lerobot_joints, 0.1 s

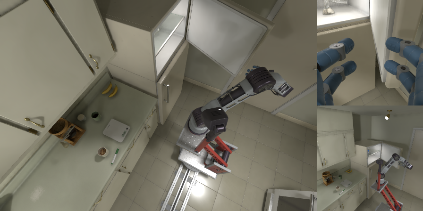R joints 138 28 103 70 98 -44, -14 -485 1354, 87 -47 -15, -47 -88 0, 41, tips 18 -29 147, 18 29 146, -18 29 146, -18 -29 146. Torso joints 574. Base. Camera 215 502 2251, 26 -39 -88, -88 -48 -4
{"j1.pos": 137.5, "j2.pos": 28.3, "j3.pos": 102.8, "j4.pos": 70.4, "j5.pos": 98.5, "j6.pos": -44.3, "grip.pos": 33, "thumb_x.pos": 18.4, "thumb_y.pos": -28.6, "thumb_z.pos": 146.7, "index_x.pos": 18.4, "index_y.pos": 28.8, "index_z.pos": 146.4, "middle_x.pos": -18.4, "middle_y.pos": 28.9, "middle_z.pos": 146.3, "ring_x.pos": -18.4, "ring_y.pos": -28.9, "ring_z.pos": 146.5, "t1.pos": 574.0, "forward.pos": 0.0, "left.pos": 0.0, "turn_left.pos": 0.0}

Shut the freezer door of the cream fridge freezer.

{"j1.pos": 136.7, "j2.pos": 33.8, "j3.pos": 92.0, "j4.pos": 72.0, "j5.pos": 98.5, "j6.pos": -38.7, "grip.pos": 33, "thumb_x.pos": 18.4, "thumb_y.pos": -28.6, "thumb_z.pos": 146.8, "index_x.pos": 18.4, "index_y.pos": 28.7, "index_z.pos": 146.5, "middle_x.pos": -18.4, "middle_y.pos": 29.0, "middle_z.pos": 146.2, "ring_x.pos": -18.4, "ring_y.pos": -28.6, "ring_z.pos": 146.6, "t1.pos": 573.9, "forward.pos": 0.0, "left.pos": 0.1, "turn_left.pos": 0.0}
